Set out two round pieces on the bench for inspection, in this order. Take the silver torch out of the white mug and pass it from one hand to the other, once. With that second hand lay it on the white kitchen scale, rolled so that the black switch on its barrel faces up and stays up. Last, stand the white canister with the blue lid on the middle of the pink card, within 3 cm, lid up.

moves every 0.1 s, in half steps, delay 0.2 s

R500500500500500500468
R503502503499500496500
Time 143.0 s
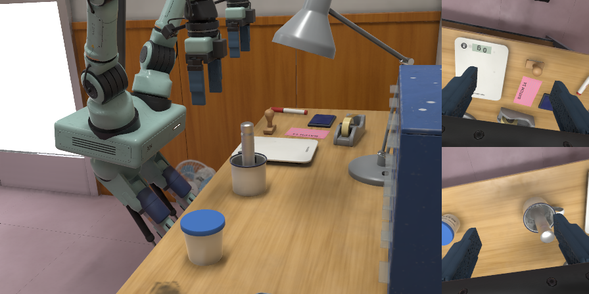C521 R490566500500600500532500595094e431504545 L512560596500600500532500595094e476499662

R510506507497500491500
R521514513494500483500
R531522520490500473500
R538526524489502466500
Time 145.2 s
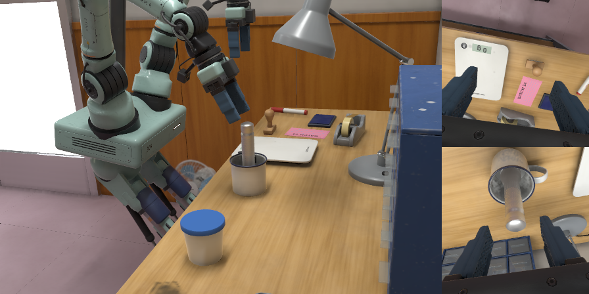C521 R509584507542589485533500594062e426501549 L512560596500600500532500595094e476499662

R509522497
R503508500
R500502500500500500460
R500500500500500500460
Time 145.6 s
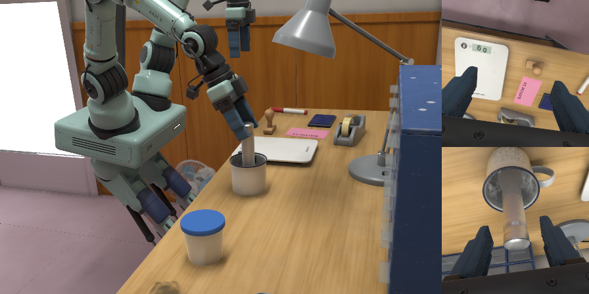C521 R512591506543589485533500594062e430503547 L512560596500600500532500595094e476499662

R500500500500500500460
R500500500500500500471
hold
hold
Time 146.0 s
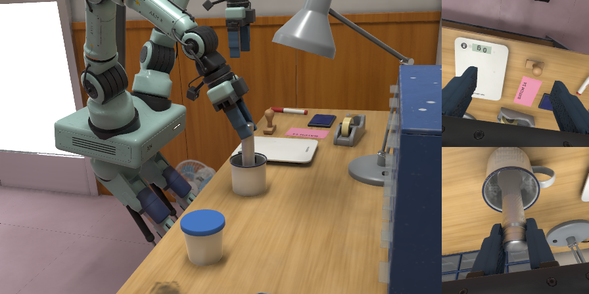C521 R512591506543589485533500594029e430503547 L512560596500600500532500595094e476499662

R500482500 L501504493499496504468
R500460500 L504506484497492508500
R500428500 L507512473494484517500
R500406500 L509516463493480524500
R500394503500498497500 L510520456491476528500
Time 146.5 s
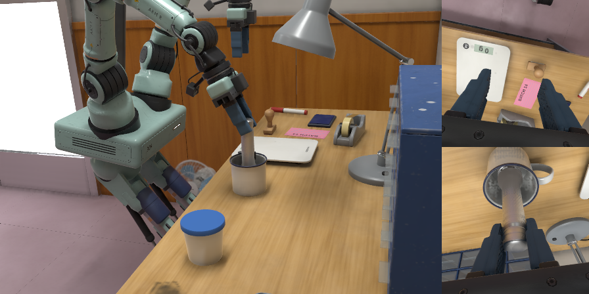C521 R512586506542589485533500594029e428502548 L512561594495600498528503596062e478500660

R500398508500494494500 L513522453490474530500
R497412520499486490500 L513520453490474530500
R494428531497480486500 L513520453490474530500
R493448544499472482500 L512520452490474530500
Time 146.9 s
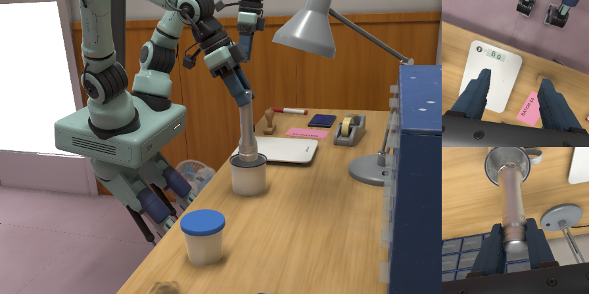C521 R512568507545588487530499595029e423499552 L514565586479597491512511599062e484505653

R491466554499468476500 L512520452490474530500
R491482559497464475500 L513518451490472530500
R493494564497464475500 L513518451490474530500
R494504565497464475500 L514518452490474530500
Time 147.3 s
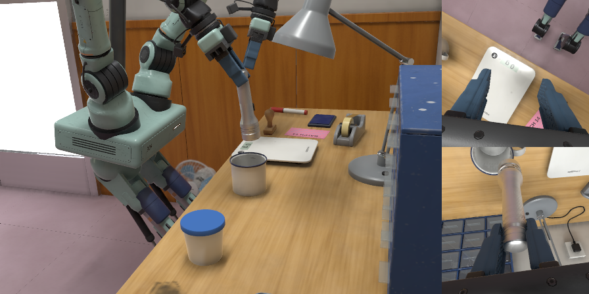C521 R511561516558581495512498599029e415496557 L516568578464591481493517598062e490511647

R497512565497462475500 L516518451488474531500
R498516564497462475500 L516516451490472530500
R498520564497462475500 L516516451490472530500
R497524562499462473500 L514516449490474530500
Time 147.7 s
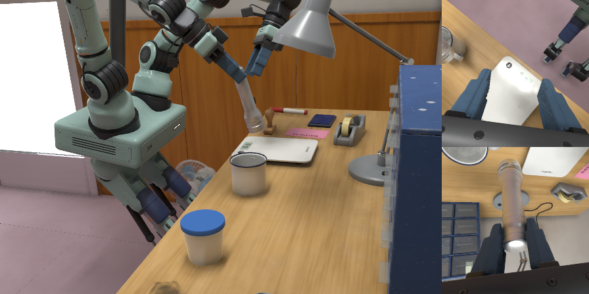C521 R510563527570571508489499599029e409495559 L519571569452582469474520595062e497519642

R498528561499462473500 L517516449490474530500
R500530559497464475500 L519516451490474530500
R501530558497464475500 L519514453489474528500
R500524548497470477500 L514512460490478524500
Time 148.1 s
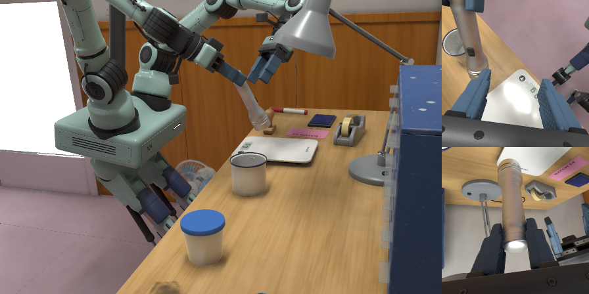C521 R510567538576560524467504594029e407497556 L522574560444570457456519588062e502528638

R498518535497476483500 L511508472494484517500
R498510521499486490500 L506504483
L503502492499496504500
hold
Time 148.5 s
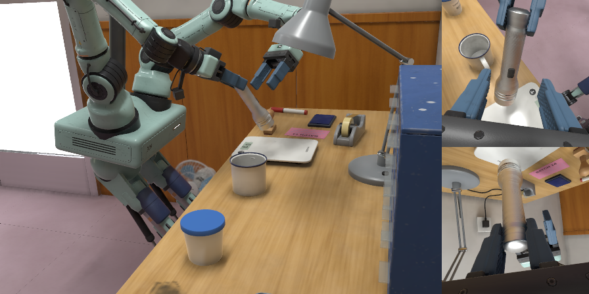C521 R510571545578552535454509588029e411497554 L524576555441562448445516582062e504533637

L500500500
hold
L499500499
L490508493
L480520483
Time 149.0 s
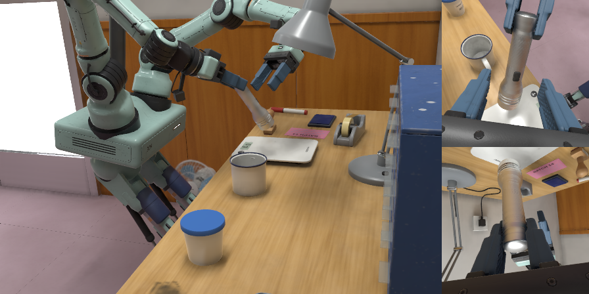C521 R510571546578551536453509588029e411497554 L524576554441561447444516581062e505533637

L465534470500502500500
L456544462501502501500
L456544462
L466534469
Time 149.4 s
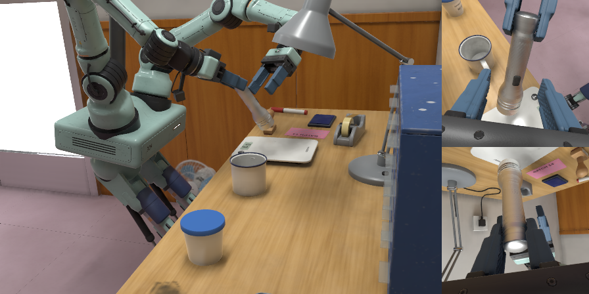C521 R510571546578551536453509588029e411497554 L520580551441561448445516582062e504533635

L479520481
hold
hold
L500500500500502500460
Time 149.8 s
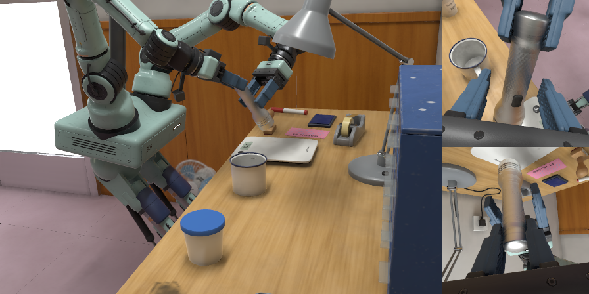C521 R510571546578551536453509588029e411497554 L515585546440561448445515582062e503534633

L500500500500502500460
L500500500500500500460
L500500500500500500490
L500500500500500500490
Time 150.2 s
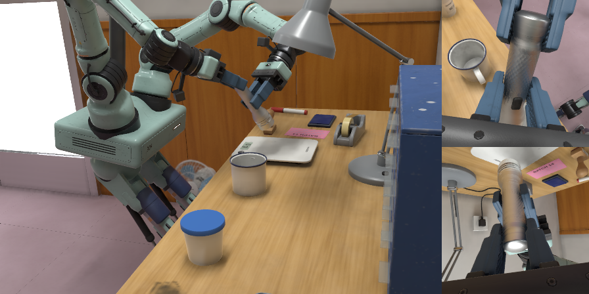C521 R510571545578551535454510588029e411497554 L514585546439561449446515583029e503534632

L500500500500500500490
hold
hold
hold
R500498500501500499500
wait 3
R500500500500500500533
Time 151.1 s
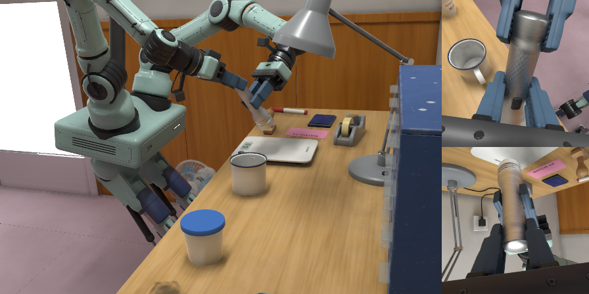C521 R510571545578551536453509588029e411497554 L514585546440561449445515582029e503534632

hold
hold
hold
R490494496500500500532
R476486490
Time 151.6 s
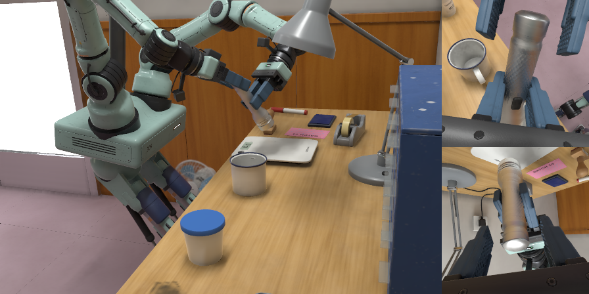C521 R510571545578551536453510588062e411497554 L514585546440561449445515582029e503534632

R456474473500504500500 L503502503501502496500
R437468453501508501500 L507508507504504490500
R430472429501514504500 L514516514507508482500
R433486409503522506500 L518526521513512473500
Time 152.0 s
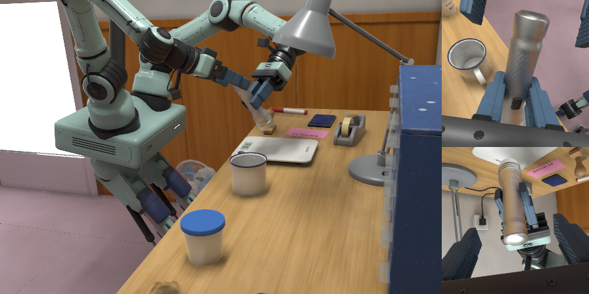C521 R505568543578551535455510589094e404497555 L515586546440562449446516583029e503534632

R445504394503530509500 L524532527516516468500
R457522382504536510500 L528536528517516463500
R465532374504538510500 L530538527517518461500
R470538370504540510500 L530538527517518461500
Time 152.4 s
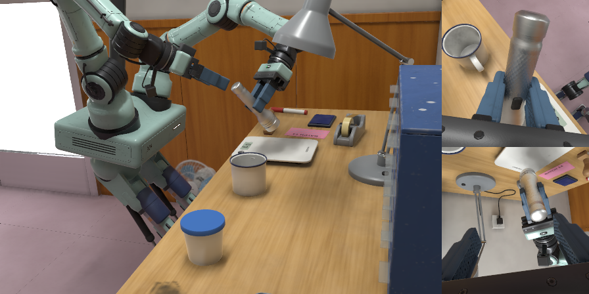C521 R494566527581554524467506594094e401497557 L518590550448574458455517588029e501533630

R473540370503540511500 L531536526519518462500
R474542371504542513500 L532534527519516462500
R474544371504542513500 L532536524517516463500
R474544371503542511500 L532536521516518462500
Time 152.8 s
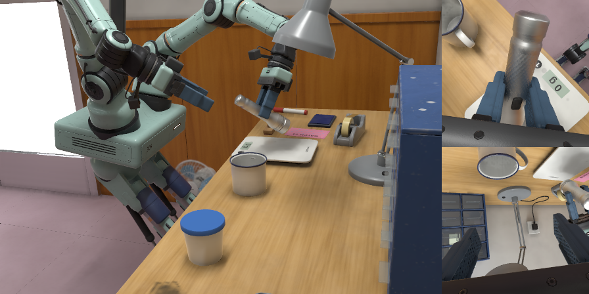C521 R489572507581558509487503599094e407497554 L522596554461587470467517593029e498532628

R475546373503540511500 L531538520517518461500
R475546373503540511500 L531536517517518461500
R477548374504540510500 L531536517519516462500
R477546374504542510500 L530538516519516462500
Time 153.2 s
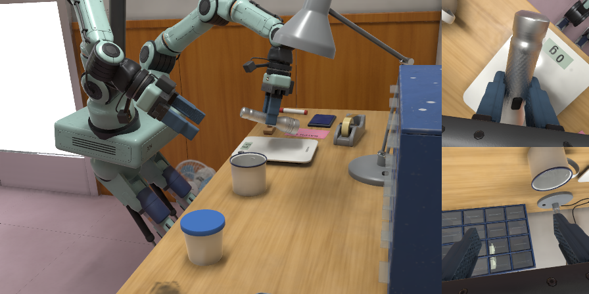C521 R484581482576564489514500599094e422502546 L529604558483597484482513598029e493529624

R477548374503542511500 L527540513517516463500
R478548373503542511500 L521542510514516466500
R479544385501538510500 L516544507513514473500
R484534409501530507500 L511544506509510480500
